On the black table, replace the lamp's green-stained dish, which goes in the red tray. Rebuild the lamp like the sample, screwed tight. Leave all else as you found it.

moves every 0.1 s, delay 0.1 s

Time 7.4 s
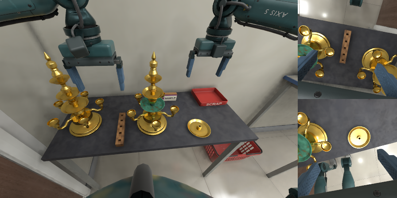C541 R557556347500600501600500506110e608514291 L469551315500600500400500494110e404509281

hold
R500498500 L500498500
R500493500e500493500 L500493500e500493500
R500486500e500485500 L500486500e500485500
R500479500e500479500 L500480500e500480500
R500475500e499478500 L500475500e501478500
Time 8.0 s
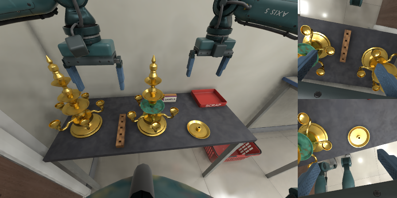C541 R557556347500600501600500506110e607515291 L469550315500600500400500494110e404510281

R500475500e499478500 L500475500e501478500
R500478500e500479500 L500477500e500479500
R500478500e500479500 L500478500e500478500
R500478500e500479500 L500479500e500478500
R500479500e500479500 L500480500e500479500
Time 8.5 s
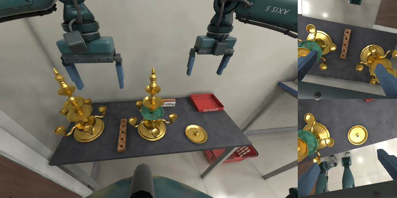C541 R557554347500600501600500506110e607514291 L469549315500600500400500494110e404508281

R500480500e500479500 L500480500e500480500
R500480500e500479500 L500480500e500480500
R499480500e500479500 L500480500e500479500
R500480500e500479500 L500479500e500479500
R500480500e500480500 L500480500e500480500
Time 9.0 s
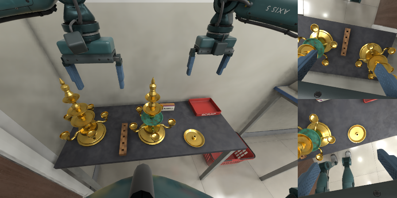C541 R557554347500600501600500506110e607514291 L469549315500600500400500494110e404508281

R500484500e501482500 L500484500e499481500
R500491500e502486500 L500491500e499486501
Re501494500
hold
R500500500
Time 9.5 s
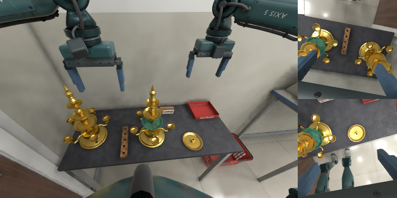C541 R557557347500600501600500506110e608514291 L469551315500600500400500494110e404509281

hold
hold
B499499502
B498496507
B495490516
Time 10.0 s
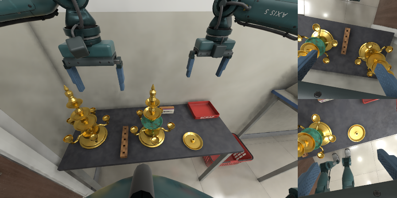C541 R557556347500600501600500506110e608514291 L469551315500600500400500494110e404509281

B492484525
B489479534
B487475541
B485471548
B483467553
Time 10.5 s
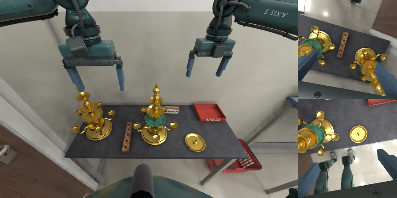C541 R557556347500600501600500506110e607514290 L469551315500600500400500494110e404509284

B482464557
B481462560
B481462561
B482462561
B482463560
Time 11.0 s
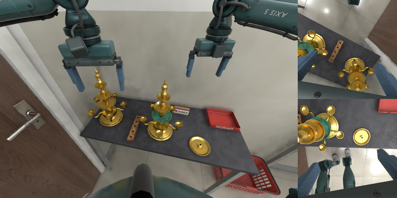C541 R557556347500600501600500506110e608514291 L469551315500600500400500494110e404509281

B483465557
B484468552
B485471547
B487475541
B489480533
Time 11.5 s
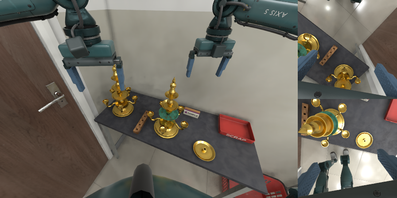C541 R557556347500600501600500506110e607514291 L469551315500600500400500494110e404509281

B492485525
B495490516
B498496507
hold
hold
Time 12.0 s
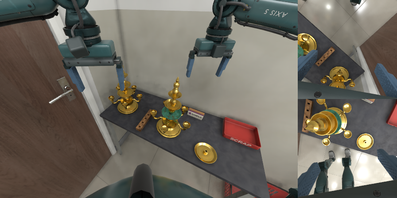C541 R557556347500600501600500506110e607514291 L469551315500600500400500494110e404509281

hold
hold
R493501508500505500460 L506505502498500495460
R485502517500510500460 L511510504496500489500
R479503525499514500460 L513515505495500485500
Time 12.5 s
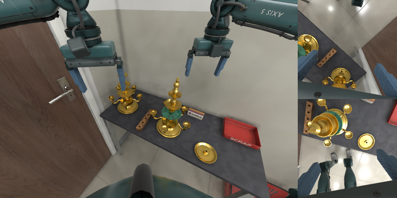C541 R554556350500600501600500499099e603514294 L472553316507600498400507494099e403511282

R477503528499516500460 L515516506494499484500
R476503529500517499467 L518516506494499483500
R477504528501517499500 L518516506494499482500
R479503525501516500500 L517516506493498482500
R483502521500516500500 L517515506493498482500
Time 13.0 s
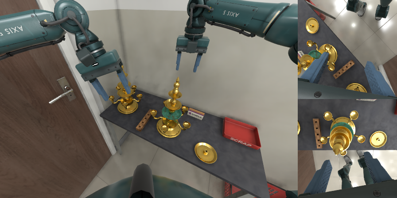C541 R542558364500600500595500469057e585515303 L481561319538592487408537490070e400524284

R490501513500530500500 L518515506493498483500e494523501
R496501505501546500500 L517515506494497483500e496521501
R500500500501553499500 L517515506493495483500
R501500499501555499500 L517514506493495483500
R500500500500556500500e499493498 L516514507493494484500
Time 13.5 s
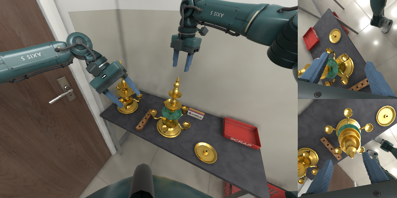C541 R539558368500600500545500411057e579514305 L490569323565573480424562478070e397536285

R500500500500556500500 L515514507492493485500
R500499500500556500500 L515513507492492485500
R500500500500555499500 L515513508492492485500
R500500500500555499500 L515514508492491485500
R499500500500556499500 L515514508492491485500
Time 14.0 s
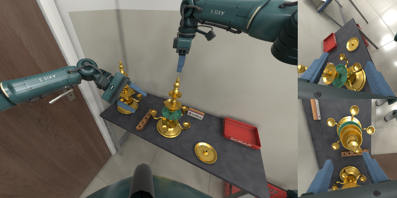C541 R539559368500600500447500415057e578512304 L498576327585549482448575459070e397550284

R500499500500556500500 L515513507492491486500
R500499500501555500500e499492497 L514512507492491487500
R501500500500555499500 L512511507492492488500
R500500500500555499500 L510509506494493490500
R500501500500555499500 L506506504497496494500
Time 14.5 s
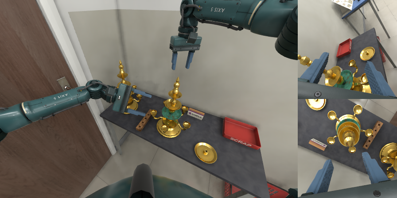C541 R539558368500600500400500500057e577509303 L505583331596526491474578443070e400564282

R500500500500556500500
R500500500500556500500 L500500500
R500499500500555499500e495492497
R500500500500555499500
R500500500500556499500e500500499
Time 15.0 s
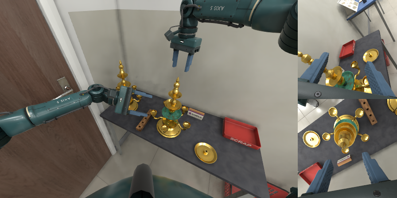C541 R539559368500600500448500585057e575506302 L505583331597524492476578442070e400565282

R500500499500556500500
R501500500500552500500e502502500
R500500500500533500500
hold
R500500500
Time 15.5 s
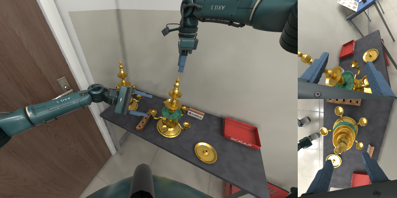C541 R539558368500600500516500599057e576506302 L505583331597524492476578442070e400565282

hold
R500502499500500499490
R499515497
R498529494
R498540492501500500500
R497544492
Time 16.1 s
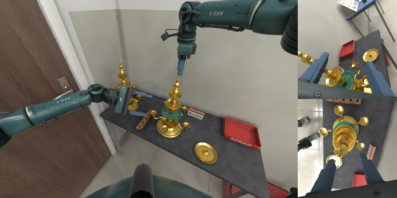C541 R539567366501600500516500599047e579508302 L505583331597524492476578442070e400565282

R498537494
R499527497
R500514498
R500505499
R500500500
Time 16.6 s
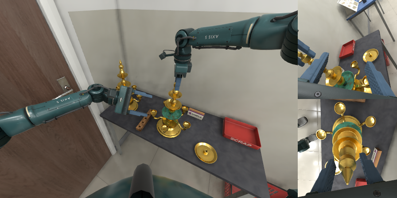C541 R538581364501600501516499599047e581512303 L505583331597524492476578442070e400565282

R500500500500500500460
R500500500500500500460
R500500500500500500460
hold
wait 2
R500500500500500500460
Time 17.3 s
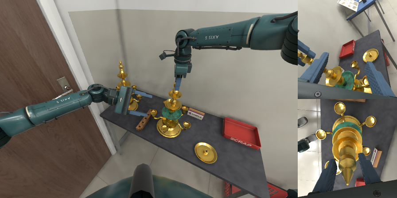C541 R538581364501600501516499599033e581512303 L505583331597524492476578442070e400565282

R500500500500500500467
hold
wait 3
R500500500500477500500 L504504503497496497500
R500499500500454500500 L508508506494492494500
R500499500500445500500 L511512507491490492500
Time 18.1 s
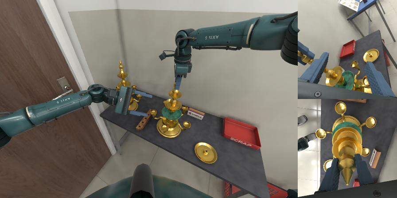C541 R538581364500600501494499600029e582514303 L506584332598521495480577439070e400568281

R500499500499445500500 L512512509490488491500e505518495
R500499499499444500500 L512514509490487491500e506520493
R500499499499444500500 L512514509490487492500e508523492
R500499499499444500500 L512514509490487492500
R500499499499445499500 L511513510490486492500
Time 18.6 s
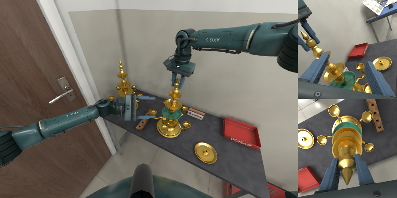C541 R538581364500600501412499547029e585518304 L513591337599506514507565425070e405580278

R501499499499444499500 L511515510489486492500
R501498499500444499500 L511515509489486493500
R501498499500444499500 L511515509489486494500
R501498499500444499500e501502500 L511514509489486494500
R501498499500444499500 L510515509489486495500
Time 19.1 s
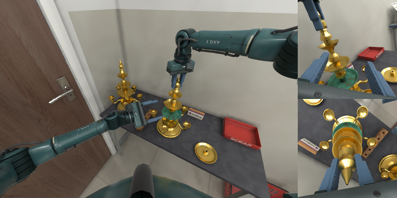C541 R538581364500600501414500449029e586521305 L519599342592498538535547419070e412593272

R502498499500444499500 L509516508488486496500
R502498499500444499500 L509516507488486497500
R502498499500444499500 L510516506488486497500
R502498500500445499500 L509516506488486498500
R502497500500445499500 L508517505487486499500
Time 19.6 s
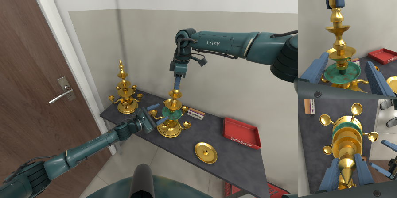C541 R538581364500600501489501401029e587523305 L523607346581501558556528422070e420601267

R502497500500445499500e500500500 L508517505487486499500
R502497500500444499500 L508517504487486499500
R502497500500444499500 L508517504487486500500e528514488
R502497500500444499500 L508516503487487500500e528512489
R502497501500445499500 L507515502489488500500e525509491
